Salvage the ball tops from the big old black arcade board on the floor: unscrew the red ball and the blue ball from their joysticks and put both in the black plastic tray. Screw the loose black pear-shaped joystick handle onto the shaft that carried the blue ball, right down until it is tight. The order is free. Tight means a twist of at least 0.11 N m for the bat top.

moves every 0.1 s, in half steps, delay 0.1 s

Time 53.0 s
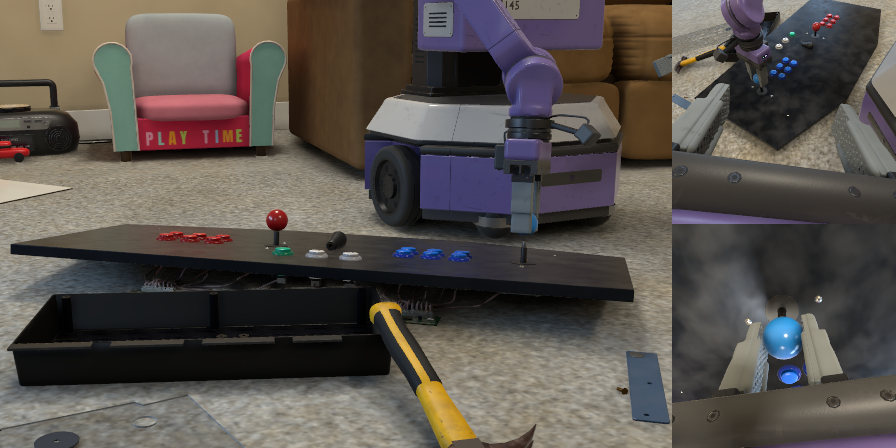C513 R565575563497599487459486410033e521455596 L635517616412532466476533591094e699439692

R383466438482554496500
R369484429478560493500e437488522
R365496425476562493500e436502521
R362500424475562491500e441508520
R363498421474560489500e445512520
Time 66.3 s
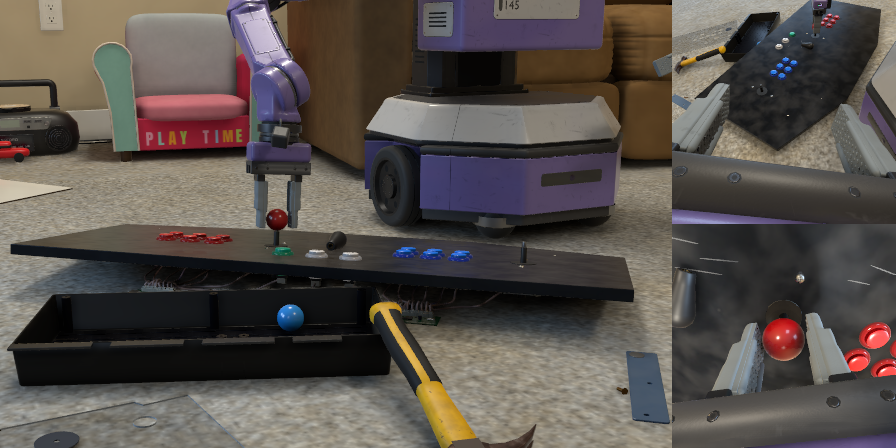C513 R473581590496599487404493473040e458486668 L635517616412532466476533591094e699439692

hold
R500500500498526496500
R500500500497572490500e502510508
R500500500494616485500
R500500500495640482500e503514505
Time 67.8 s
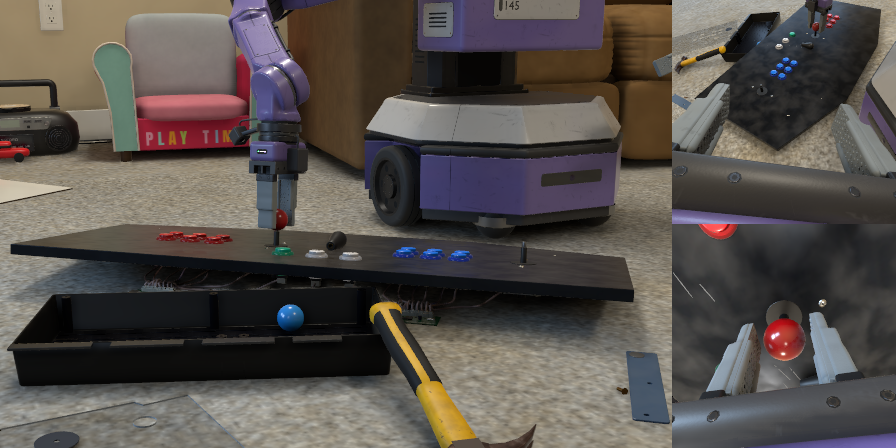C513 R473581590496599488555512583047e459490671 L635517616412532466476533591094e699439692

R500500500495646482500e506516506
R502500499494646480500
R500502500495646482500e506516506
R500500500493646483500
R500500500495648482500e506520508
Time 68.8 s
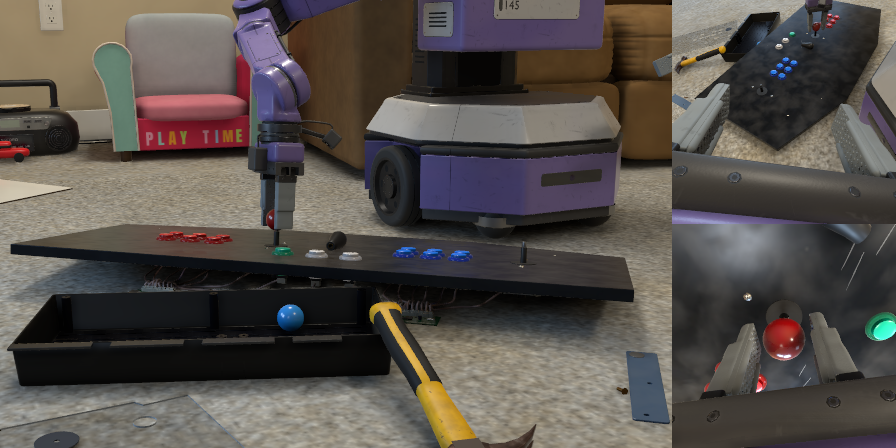C513 R473581590496599488534490407047e461497674 L635517616412532466476533591094e699439692

R500500500494646480500e509520509
R500500500493646483500e509522509
R500500500495620487460
R500500500498574492460
R500500500498530496460
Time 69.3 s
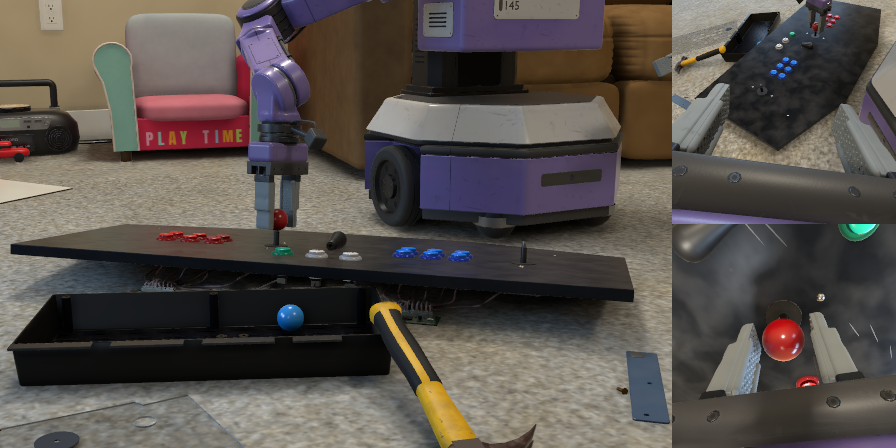C513 R473581590496599488442488419047e463501676 L635517616412532466476533591094e699439692

hold
hold
R500500500500500500500
R501500502500500500490
R501500502502500499490
R501500502502474504490e500500500
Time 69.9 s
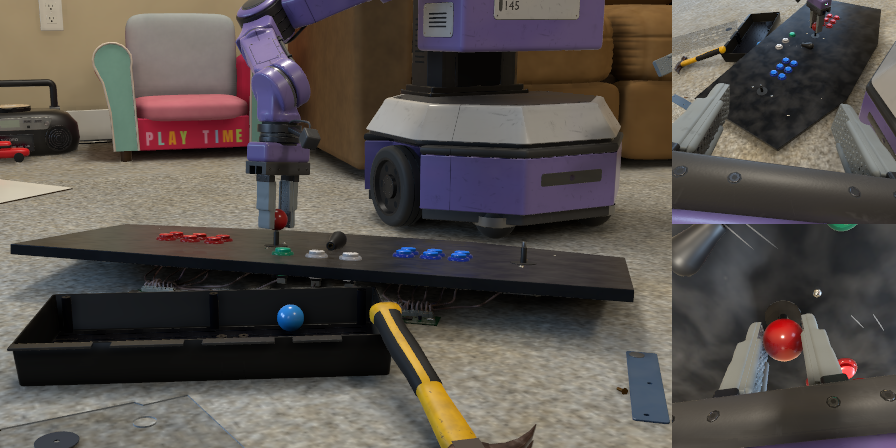C513 R473581590496599487432488428033e463501676 L635517616412532466476533591094e699439692

R501500502505428509500e498494496
R501500502506384515500e495488496
R501498502507360517500e492482493
R501498502509354518500e491480491
R500498500509352518500
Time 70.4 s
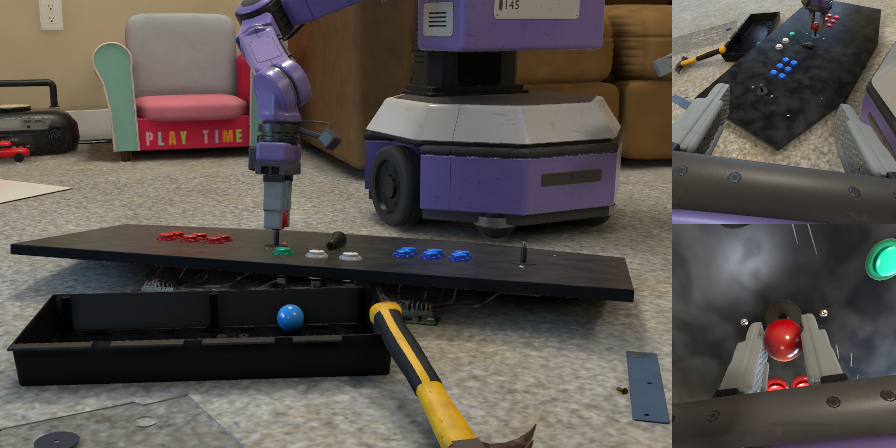C513 R473581590496599487480486403033e462500675 L635517616412532466476533591094e699439692

R500498500509352518500e492480489
R499498503508352519500
R499498503508354519500e494486494
R499498503506354520500
R498498501508354519500e494484492
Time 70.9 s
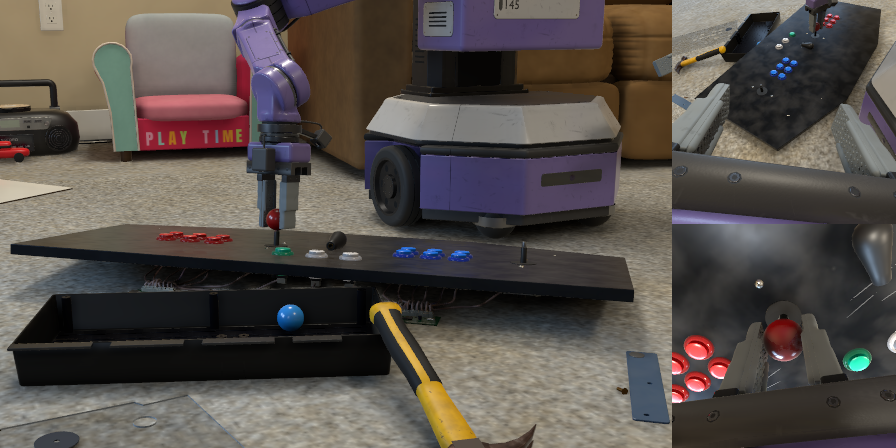C513 R473581590497599487585496448033e461496674 L635517616412532466476533591094e699439692

R498498501506354520500e494482492
R499498498506354520500e495486491
R500498500506354520500e495486491
R499496498506354520500
R500496500506354520500e496488493
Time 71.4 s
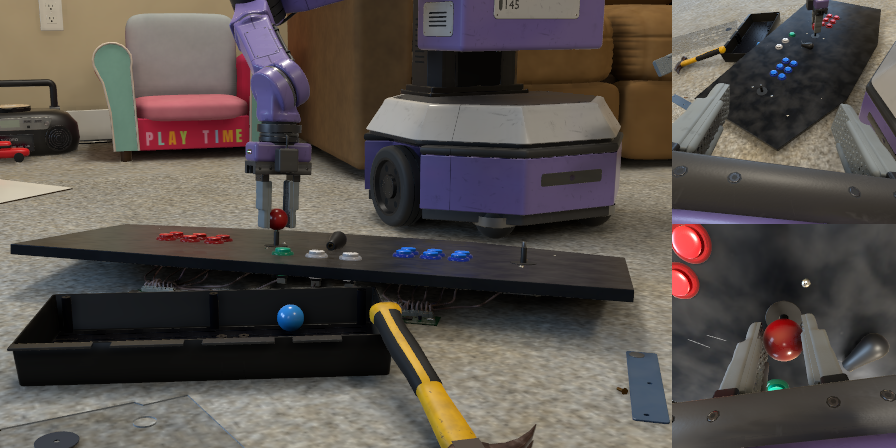C513 R473581590496599488585509552033e459492672 L635517616412532466476533591094e699439692

R500496500505354518500
R500496500505354518500e498492496
R500496500505354518500
R500496500506354520500e497490495
R500496500506352520500
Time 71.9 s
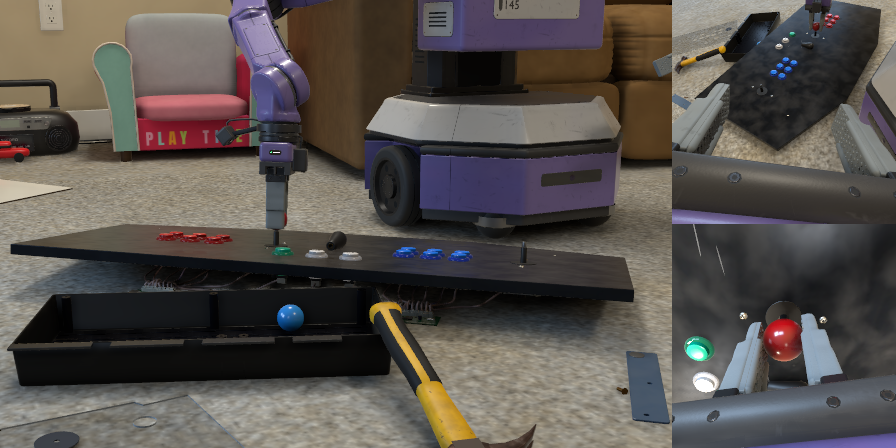C513 R473581590496599487491512599033e459490670 L635517616412532466476533591094e699439692

R500496500508352519500e498492496
R500496500507354517500
R501496502507354517500e498492501
R501496502507354517500
R501496502506352520500e498492496
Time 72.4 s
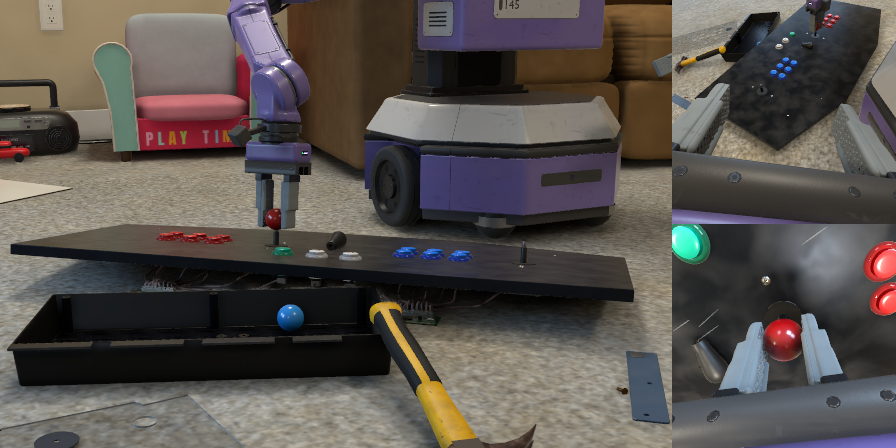C513 R473581590496599488407501537033e458487669 L635517616412532466476533591094e699439692

R500496500506380515500
R500496500503426510500
hold
hold
hold
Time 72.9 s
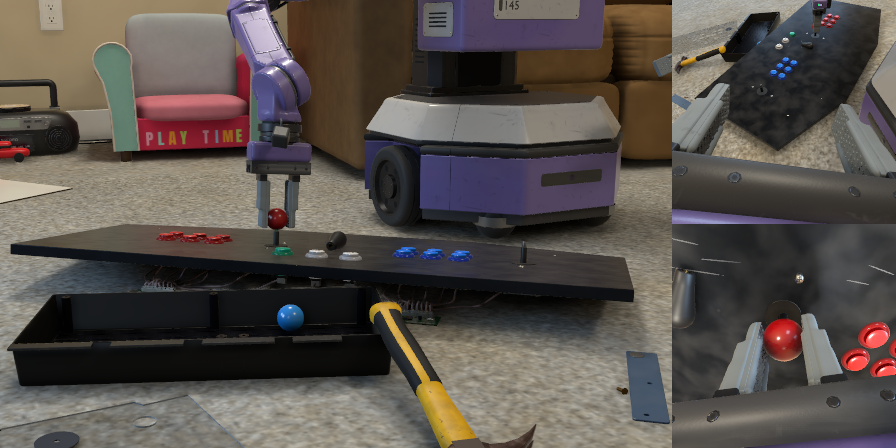C513 R473581590496599488404492473033e458486668 L635517616412532466476533591094e699439692

R500496500500500500514
hold
hold
R501500502
R501500502501508497500
R501500502499548494500e501506506
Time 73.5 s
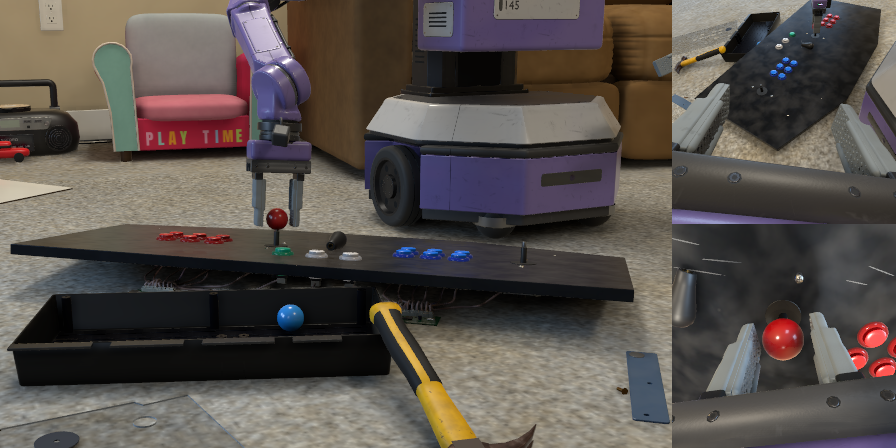C513 R473581590496599488404492473047e458485668 L635517616412532466476533591094e699439692

R500500500496596488500
R500500500494632485500e502510508
R500500500493644483500
R500500500492646481500e503512510
R500500500492646481500
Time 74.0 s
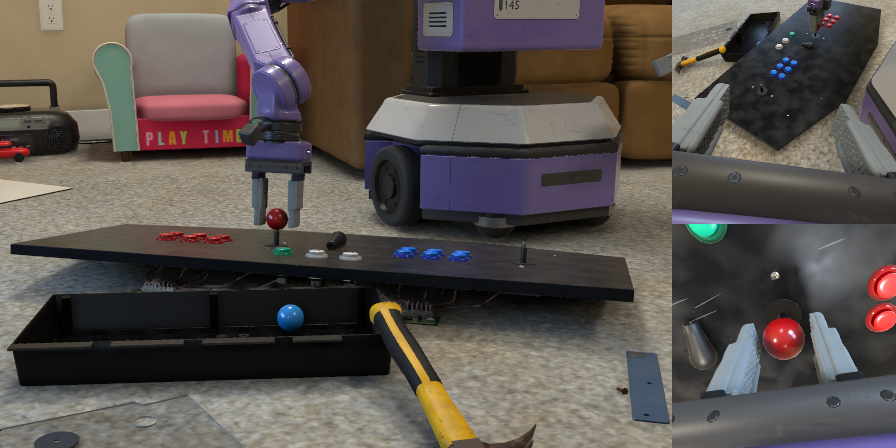C513 R473581590496599488407501538047e458487669 L635517616412532466476533591094e699439692

R500500500494646480500e504514507
R500500500495646482500
R500500500495646482500e503512505
R500500500495646482500e503512505
R500500500495646482500e505518509
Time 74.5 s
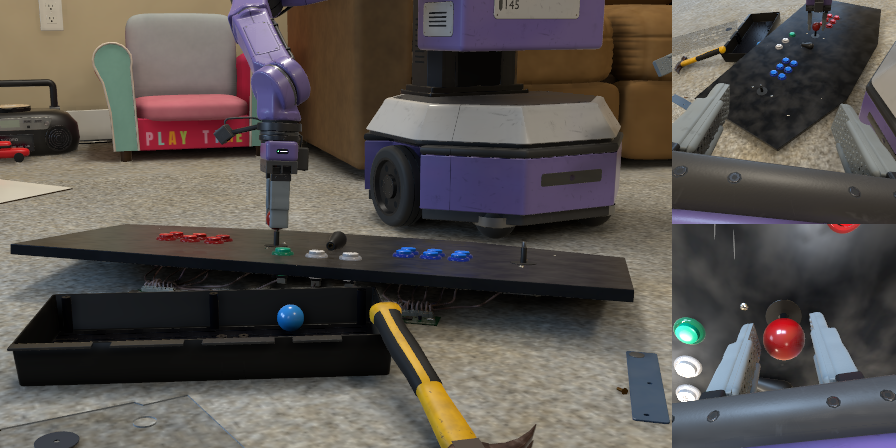C513 R473581590496599488492512599047e458489670 L635517616412532466476533591094e699439692

R500500500493646483500
R499500498493646483500e504514507
R500502500492648481500
R500500500494648480500e505516509
R500500500494646480500
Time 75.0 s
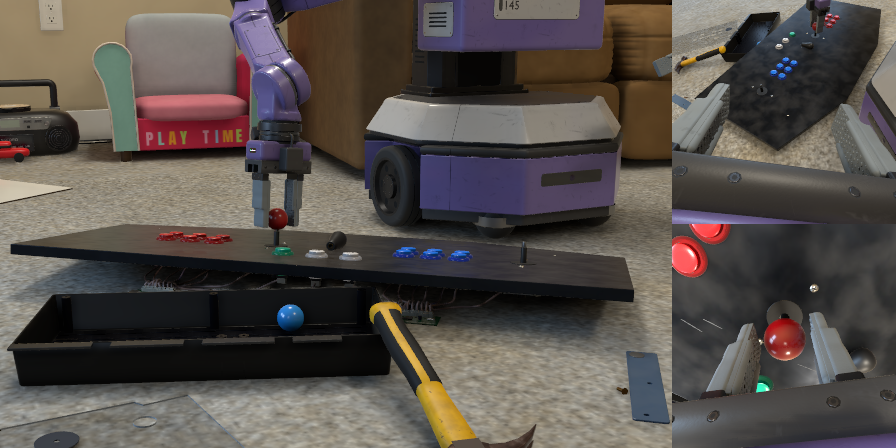C513 R473581590496599488585510551047e459492672 L635517616412532466476533591094e699439692

R500500500495646482500e506518508
R500500500495646482500
R500500500493646483500e507518510
R500500500493646483500
R500500500492646481500e507520510
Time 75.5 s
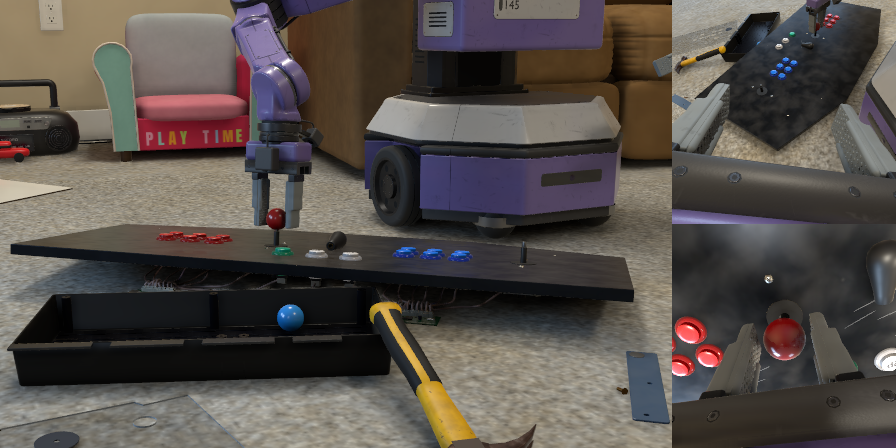C513 R473581590496599488585497447047e460495673 L635517616412532466476533591094e699439692

R500500500492646481500e507520510
R500500500494646480500e509522509
R500500500495646482500e508518507
R500500500495646482500e508518507
R500502500493638483460
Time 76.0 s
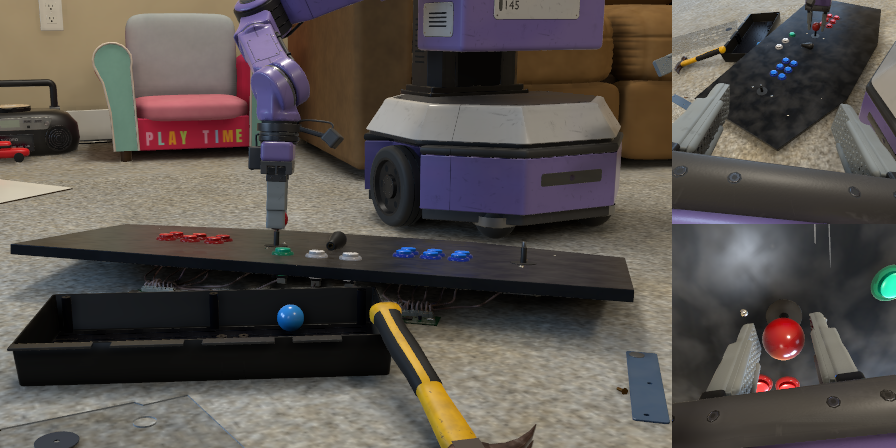C513 R473581590496599488491488401047e462499675 L635517616412532466476533591094e699439692

R500500500496598488460
R500500500497552495464
Re503506501
R500500500500494500500
R500500500503450505500e500500500
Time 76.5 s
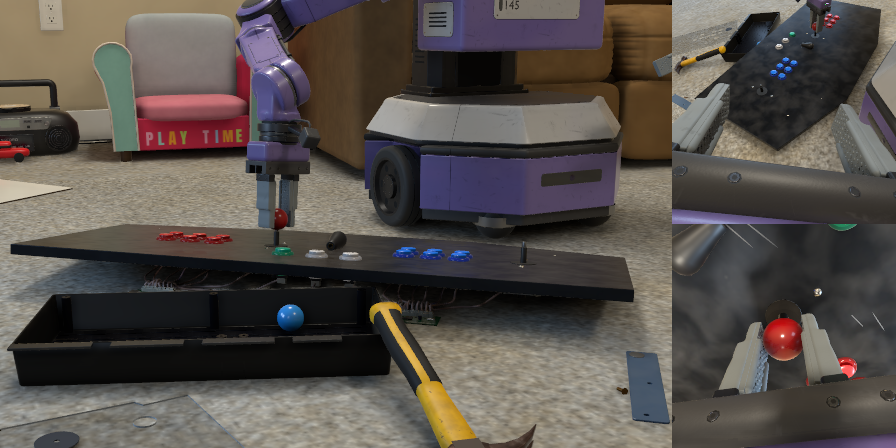C513 R473581590496599488431488428033e463501676 L635517616412532466476533591094e699439692

R500500500504404512500
R500500500505368518500e493484495
R500500500505356518500
R500500500508354519500e493484490
R500498500508354519500
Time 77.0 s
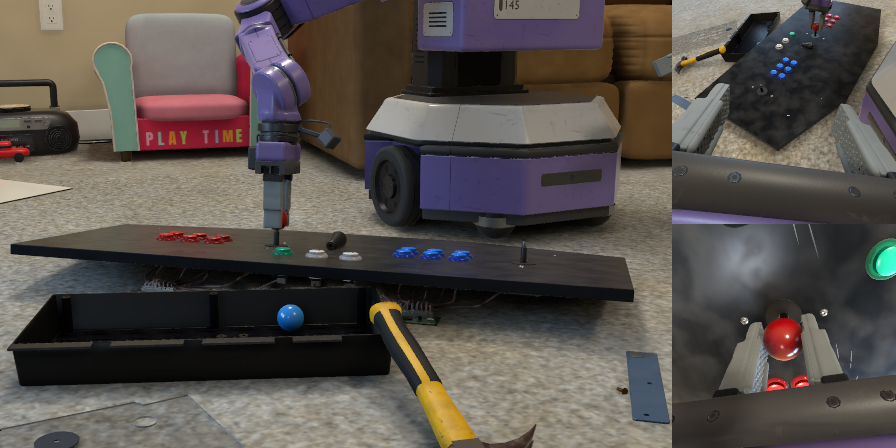C513 R473581590496599487492487401033e462499675 L635517616412532466476533591094e699439692

R501498502508354519500e494484492
R501498502508354519500e494486494
R501498502508354519500
R500498500508354519500e494484492
R498498501508354519500
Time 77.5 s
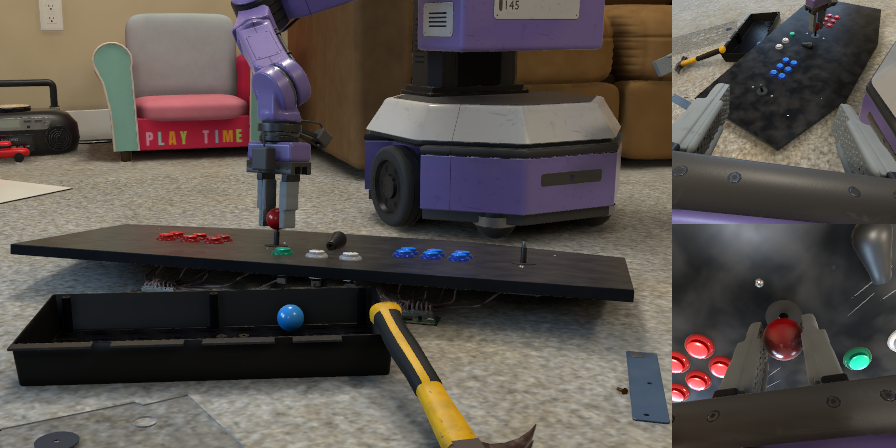C513 R473581590496599487579495439033e460495673 L635517616412532466476533591094e699439692

R498498501508354519500e496488493
R498498501506354520500
R498498501506354520500e497490495
R500498500506354520500
R500498500506354520500e497490495
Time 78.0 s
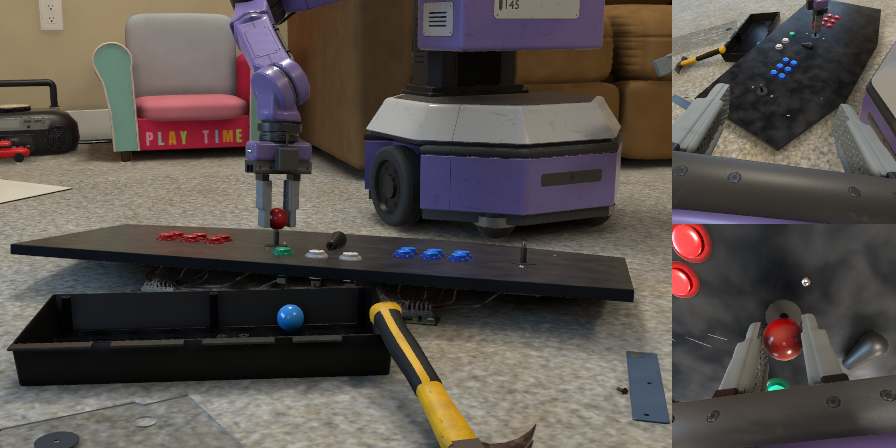C513 R473581590497599487590508542033e459492672 L635517616412532466476533591094e699439692

R500498500506352520500
R500498500506352520500e497490495
R500496500506354520500
R500496500506354520500e498492496
R500496500507354517500
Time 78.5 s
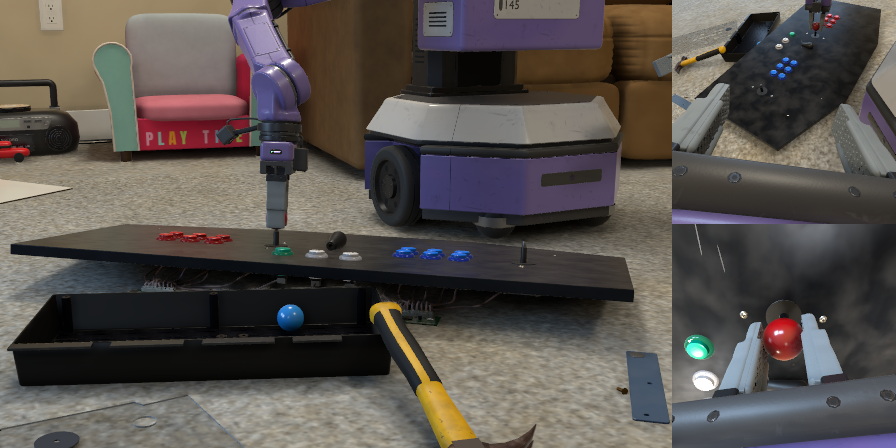C513 R473581590496599488491512599033e458489670 L635517616412532466476533591094e699439692

R500496500507354517500e498492496
R500496500507354517500
R500496500505354518500e499496498
R500496500506352520500
R501496502505362518500e499494498
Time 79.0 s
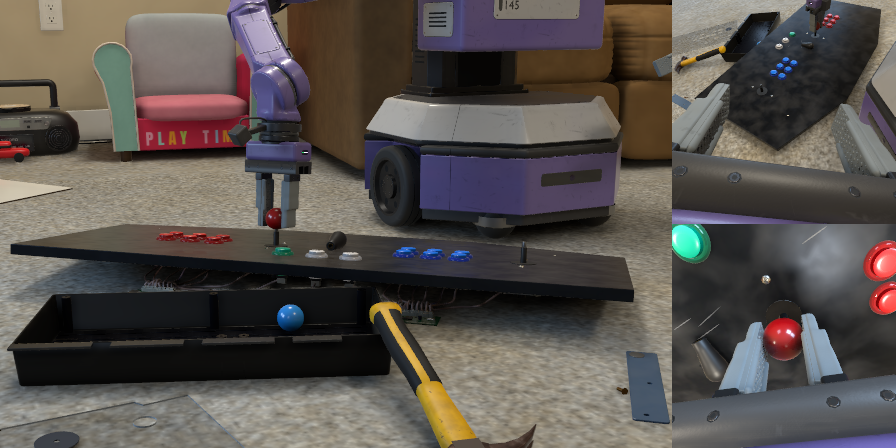C513 R473581590496599488407501537033e458487669 L635517616412532466476533591094e699439692

R501496502504402512500
R500496500503450505500
R500496500
hold
hold
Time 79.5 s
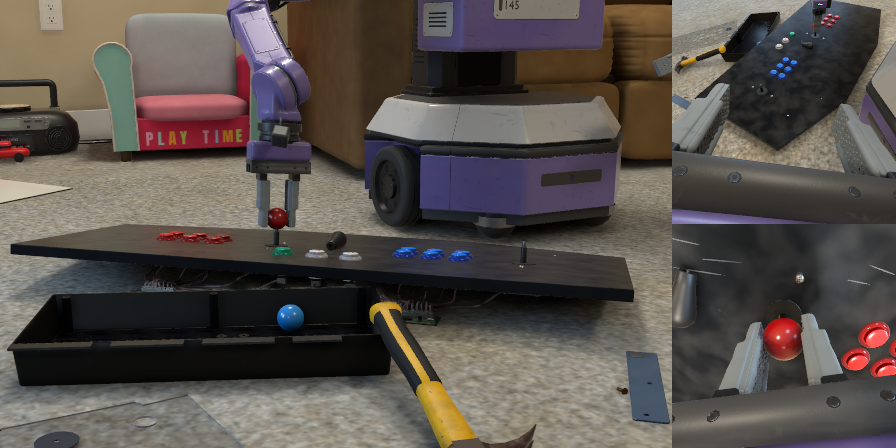C513 R473581590496599488404493473033e458486668 L635517616412532466476533591094e699439692

R500496500500500500514
hold
hold
hold
R501500502498526496500
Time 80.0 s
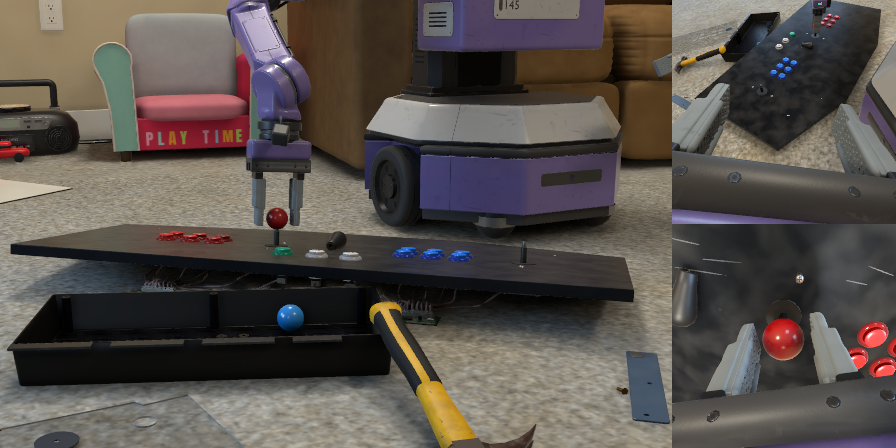C513 R473580590496599488404493473047e458485668 L635517616412532466476533591094e699439692

R501500502497572490500e501506506
R500500500495616487500
R500500500493640483500e503512505
R500500500493646483500
R500500500495646482500e504516507
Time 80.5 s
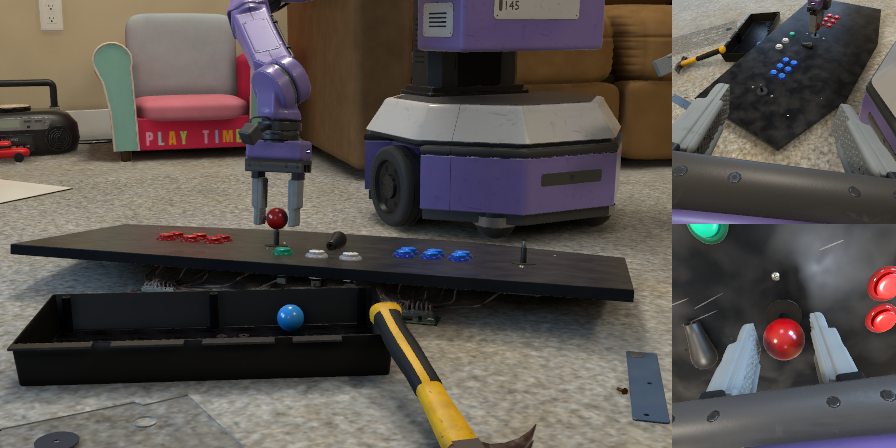C513 R473580590496599488407501538047e458486669 L635517616412532466476533591094e699439692

R500500500495646482500
R500500500495646482500e504516507
R498502501493646483500
R500500500493646483500e504514507
R500500500493646483500
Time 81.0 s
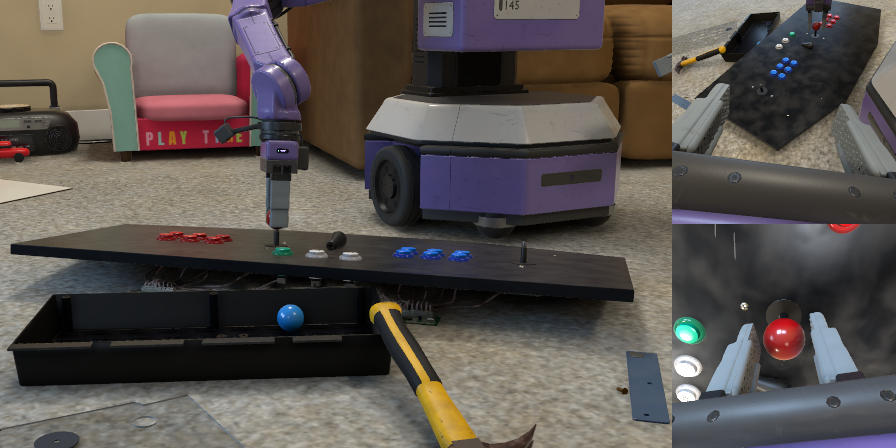C513 R473581590496599488492512599047e458489670 L635517616412532466476533591094e699439692

R500500500494646480500e504514507
R500500500494646480500
R500500500494648480500e505516509
R500500500493648483500
R500500500493646483500e506518508
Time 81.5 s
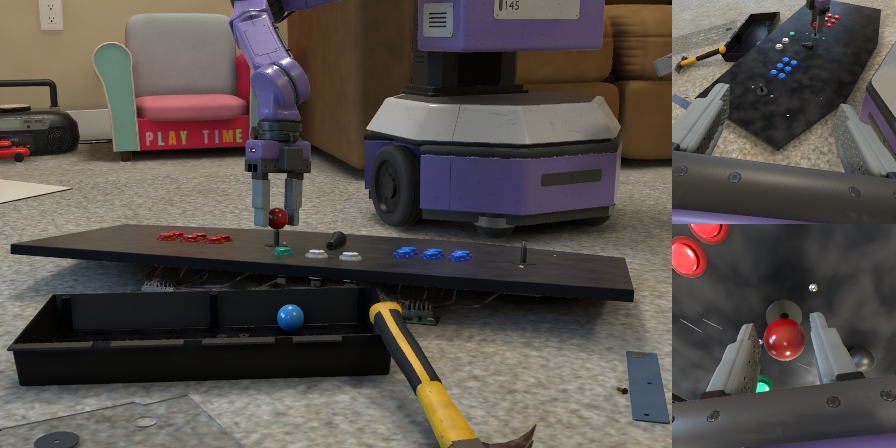C513 R473581590496599488585509551047e459491672 L635517616412532466476533591094e699439692

R500500500495646482500
R500500500494646480500e506518508
R500502500494646480500
R500502500493646483500e507520510
R500500500495646482500
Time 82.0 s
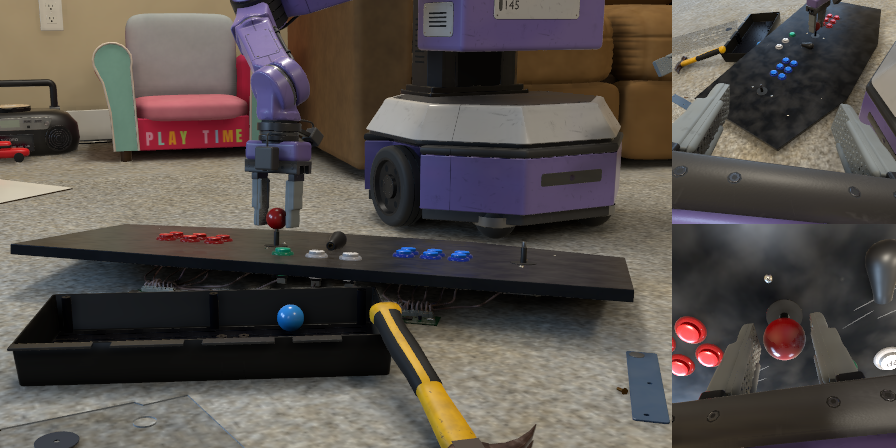C513 R473581590496599488585497447047e460494673 L635517616412532466476533591094e699439692

R500500500493646483500e507520510
R500500500492646481500
R500500500493646483500e509522509
R500498500494646480500
R500500500494646480500e511522508
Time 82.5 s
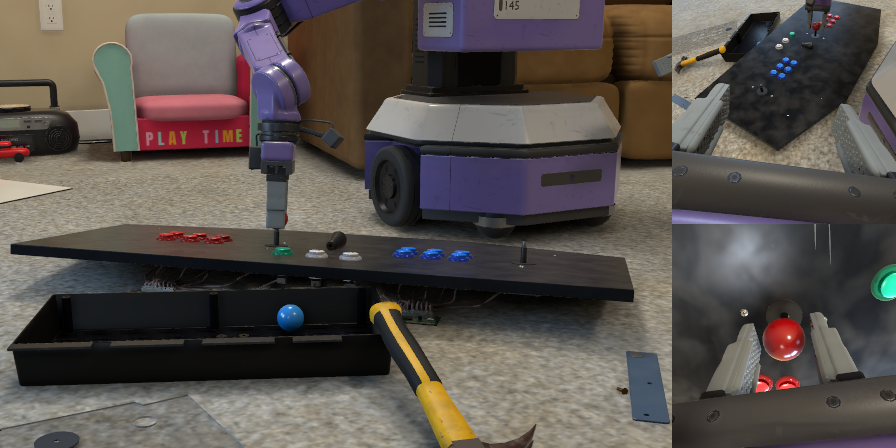C513 R473581590496599488491487401047e461498675 L635517616412532466476533591094e699439692

R500500500494620485460
R500500500498574492460
R500500500499530498460
R501500502500506500490
R501500502502474504490e499500503
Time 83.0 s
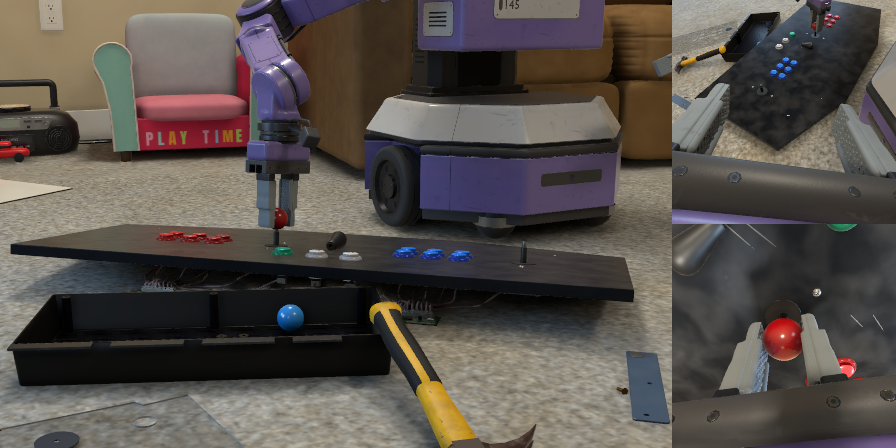C513 R473581590496599488432488428033e463500675 L635517616412532466476533591094e699439692

R501500502504426507490
R500500500505384513500e494488494
R500500500507360517500e494484492
R501500502508354519500
R501500502508354519500e493484490
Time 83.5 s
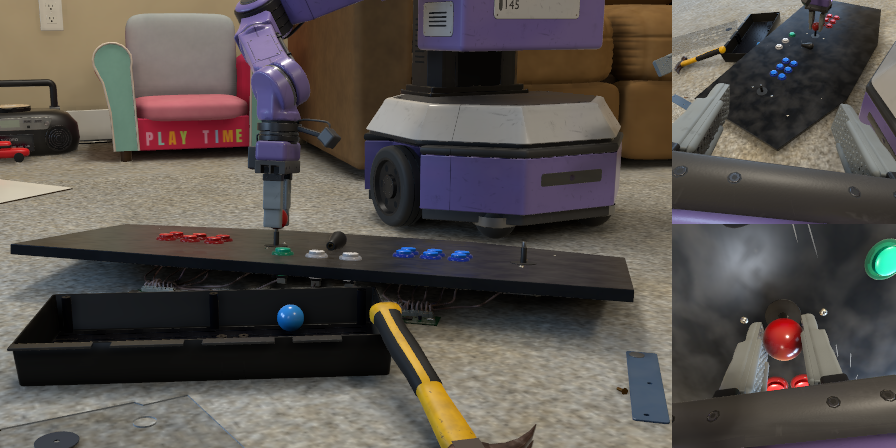C513 R473581590496599487492487401033e462499675 L635517616412532466476533591094e699439692

R501500502508354519500
R501498502508354519500e494486492
R499498503508354519500e494484492
R499498503508354519500e496488493
R498498501508354519500
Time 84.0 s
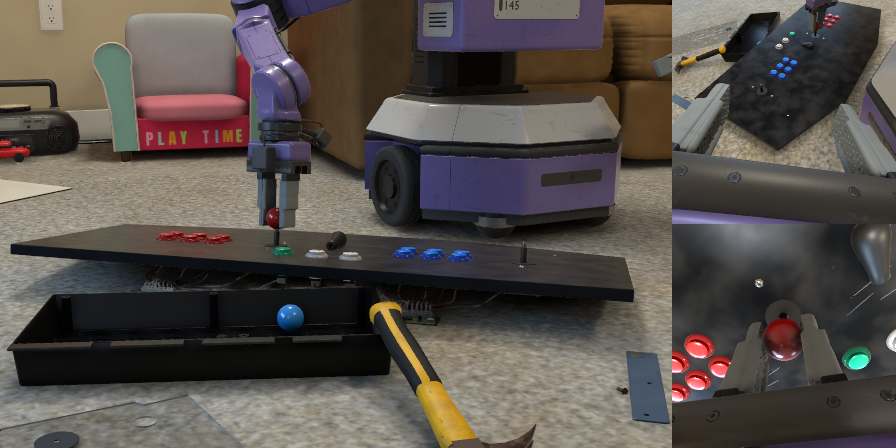C513 R473581590496599487585496448033e460495674 L635517616412532466476533591094e699439692

R498498501509354520500e494484489
R498498501509354520500
R498498501506354520500e496490493
R498498501506354520500
R498498501506354520500e497490495
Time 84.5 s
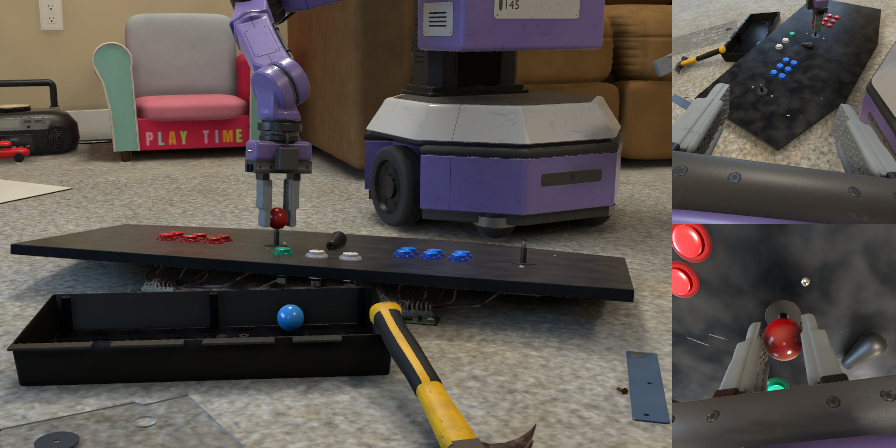C513 R473581590497599488585509552033e459492672 L635517616412532466476533591094e699439692

R500498500506354520500
R500498500506354520500e497490495
R500496500505354518500
R500496500506352520500e498492496
R500496500506352520500
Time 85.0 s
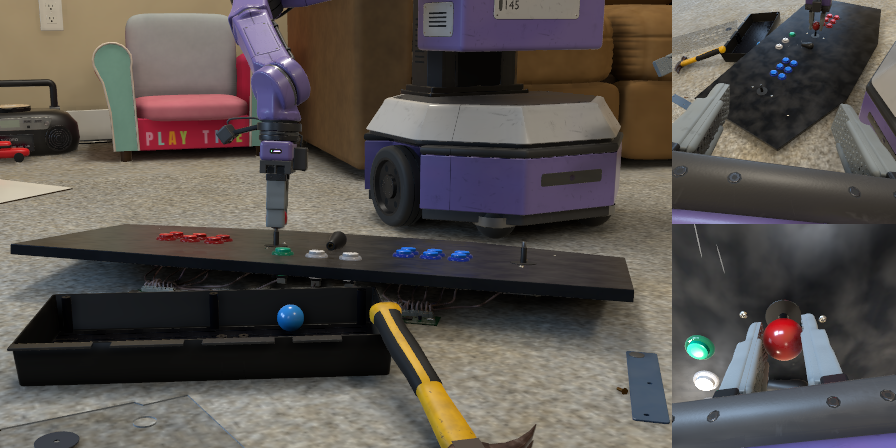C513 R473581590496599488491512599033e459489671 L635517616412532466476533591094e699439692

R500496500506352520500e498492496
R500496500507354517500
R500496500507354517500e498492496
R500496500507354517500
R500496500508354519500e499496498
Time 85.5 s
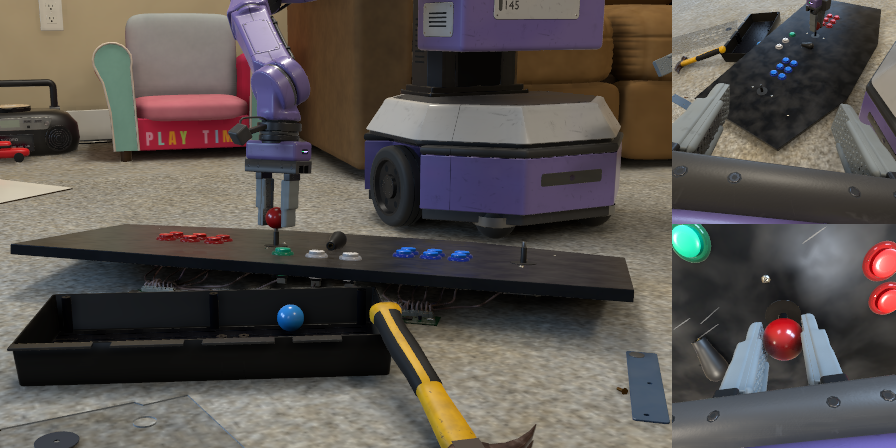C513 R473581590496599488407501537033e458487669 L635517616412532466476533591094e699439692

R501496502506380515500
R501496502503426510500
hold
hold
hold
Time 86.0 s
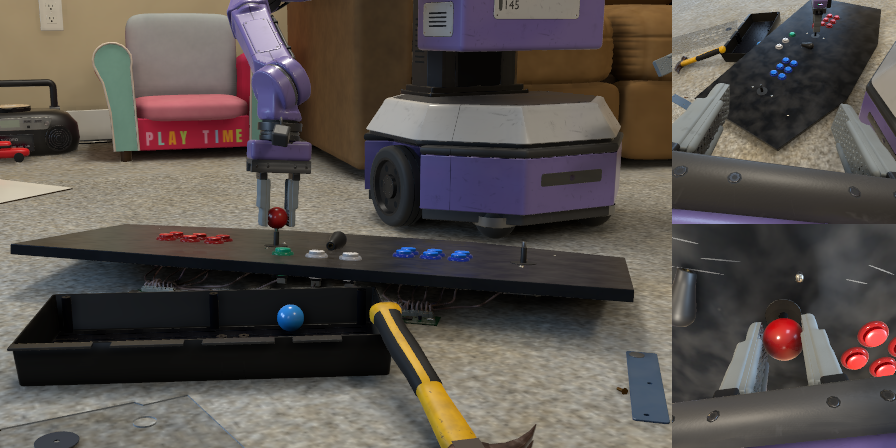C513 R473581590496599487404492472033e458486669 L635517616412532466476533591094e699439692

R500496500500500500514
hold
hold
hold
R500500500501508497500
R500500500499548494500
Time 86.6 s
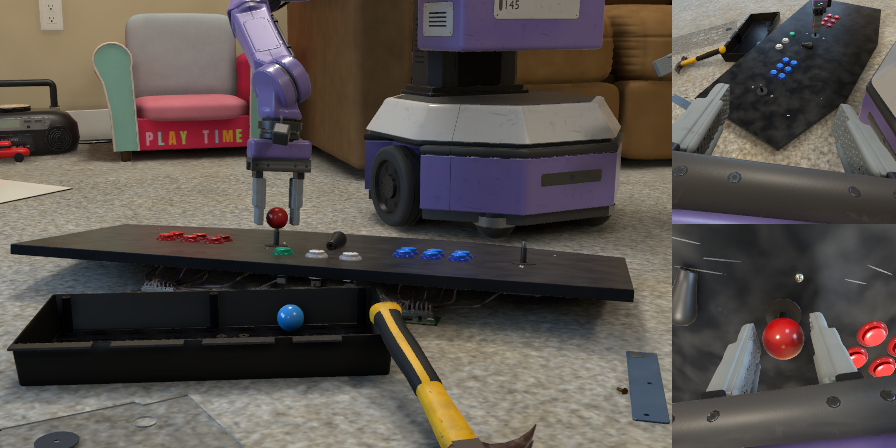C513 R473580590496599487404492472047e458486669 L635517616412532466476533591094e699439692

R500500500496596488500e501506502
R500500500494632485500
R500500500492644481500e503512510
R500500500494646480500
R500500500494646480500e503512510
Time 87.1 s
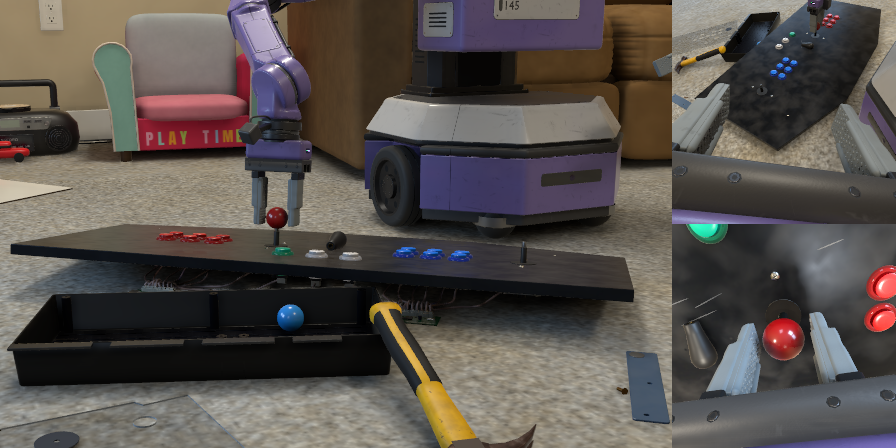C513 R473580590496599488407501538047e458487669 L635517616412532466476533591094e699439692

R500500500495646482500
R500500500495646482500e504514507
R500500500495646482500
R500500500493646483500e504514507
R500502500493646483500
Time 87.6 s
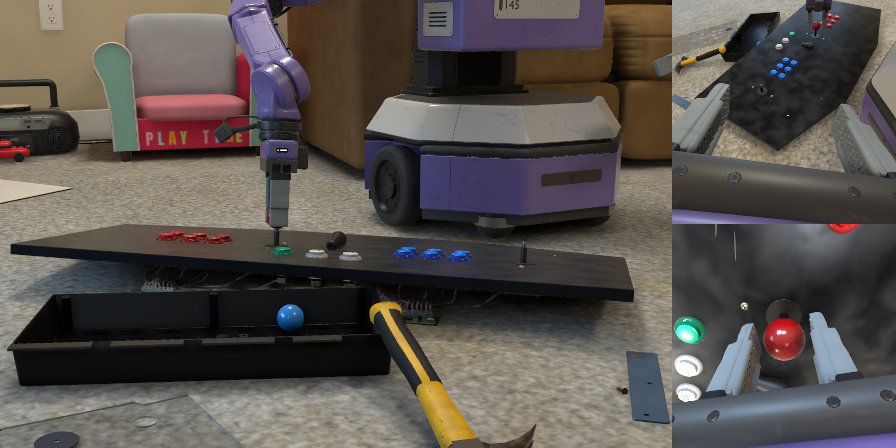C513 R473580590496599488492512599047e459489671 L635517616412532466476533591094e699439692

R500500500495648482500e504516507
R500500500494648480500
R500500500494646480500e505516509
R500500500493646483500e505514509
R500500500495646482500
